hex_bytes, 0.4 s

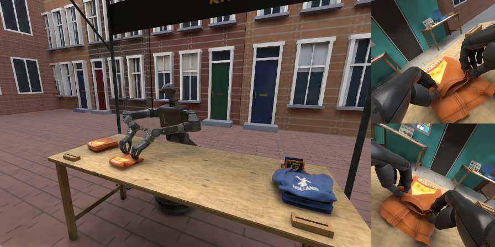R -441 498 1203, 12 95 -28, -51 -18 -84, 0, tips 16 42 123, 21 56 125, 4 55 125, -12 51 122, -28 53 109. L -357 498 1121, -30 95 5, 70 18 69, 2, tips 16 -39 124, 21 -56 125, 4 -57 125, -12 -59 121, -28 -54 109. Base. Camera 545, 0 22 98, 100 0 0

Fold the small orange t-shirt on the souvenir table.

7F17EE817849809813FFF8008008008008008008008008008008008008008008007FA80D8157B47F77F4FFF800800800800800800800800800800800800800800800800800800
